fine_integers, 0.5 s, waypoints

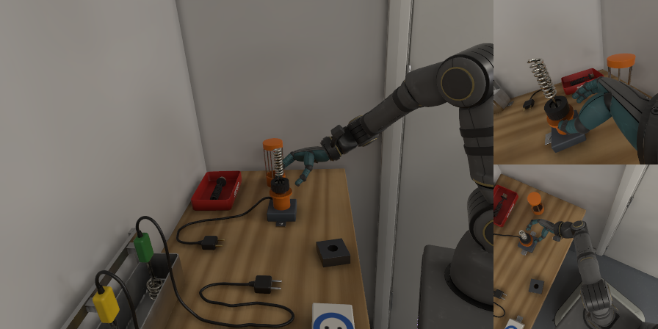R 492 -67 87, 29 80 -53, 94 -34 0, 49, tips 13 9 104, 17 70 105, 4 70 105. Base. Camera 200 674 512, 43 -79 -43, -90 -43 -12
49173,-6699,8718,-19221,-13528,-10636,4863,1327,853,10400,1723,6955,10516,382,6999,10503,0,0,0

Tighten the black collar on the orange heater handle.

51635,-4244,8701,-19219,-13528,-10639,4853,1321,842,10398,1719,6977,10516,404,6971,10512,-1,-5,0
